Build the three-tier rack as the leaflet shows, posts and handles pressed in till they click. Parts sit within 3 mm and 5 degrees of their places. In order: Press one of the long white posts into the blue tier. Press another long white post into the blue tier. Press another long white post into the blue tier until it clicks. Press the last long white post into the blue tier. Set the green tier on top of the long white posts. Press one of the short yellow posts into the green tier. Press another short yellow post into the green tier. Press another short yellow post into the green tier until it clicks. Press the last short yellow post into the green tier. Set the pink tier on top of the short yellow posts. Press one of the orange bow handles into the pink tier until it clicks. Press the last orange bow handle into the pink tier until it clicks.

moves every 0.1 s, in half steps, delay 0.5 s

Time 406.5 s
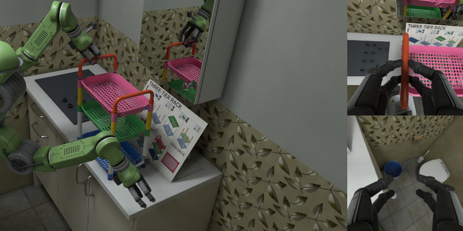C533 R512750502561579493523474406049t519468646i518533647m482532647r482467647e403731515 L444682623547583531561495421007t519511645i518489645m482496645r482504645e365688591

L500506502506500507500
L498506500505500505500
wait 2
L496498501
hold
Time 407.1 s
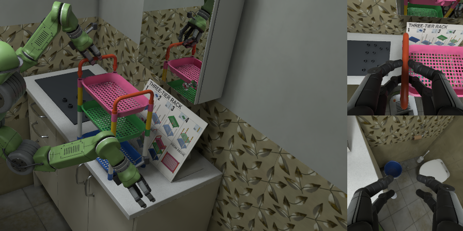C533 R512750502561579493523474406049t519468646i518533647m482532647r482467647e403731515 L444683624544583533561499421007t519511645i518489645m482496645r482504645e365687591

hold
L498504500
L498510502498502502500
L498514502
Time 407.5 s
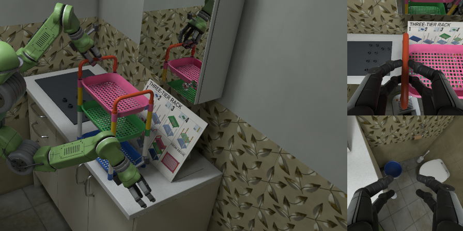C533 R512750502561579493523474406049t519468646i518533647m482532647r482467647e403731515 L444683624543584534561501421007t519511645i518489645m482496645r482504645e365687590

L496514501
L496516499
L496514499
L496508499
hold
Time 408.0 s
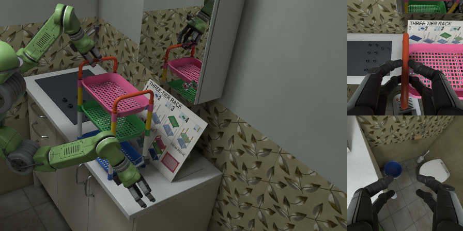C533 R512750502561579493523474406049t519468646i518533647m482532647r482467647e403731514 L444685624542584533561501421007t519511645i518489645m482496645r482504645e365688591

hold
Lt499461472i501553447
Lt499469481i501546464m500542465r500457464
Lt500489495i500519491m500517491r500482491
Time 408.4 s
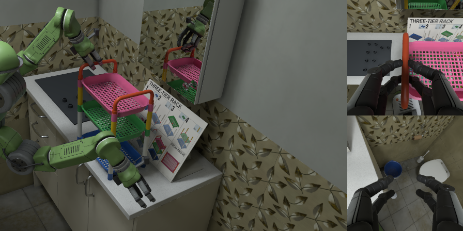C533 R512750502561579493523474406049t519468646i518533647m482532647r482467647e403731515 L444688624542584534561501421007t519511645i518489645m482496645r482504645e365690590

Lt501500500i500500501m500500501r500500501
Lt500501500i500499500m500499500r500501500
Lt500501500i500499500m500499499r500501499
Lt500501499i500499499m500499498r500501498
Lt500505500i500495500m500494500r500506500
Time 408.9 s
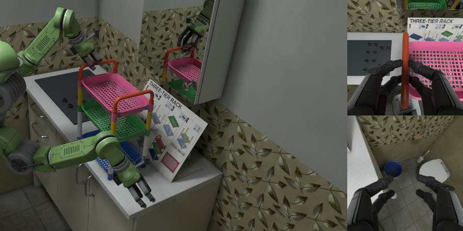C533 R512750502561579493523474406049t519468646i518533647m482532647r482467647e403731515 L444688624542584534561501421008t519512645i518488646m482495645r482505646e365690590

Lt500509500i500492500m500488501r500513500
Lt499508501r500512501
Lt499503501i500497501m500492501
L496496501t500498501
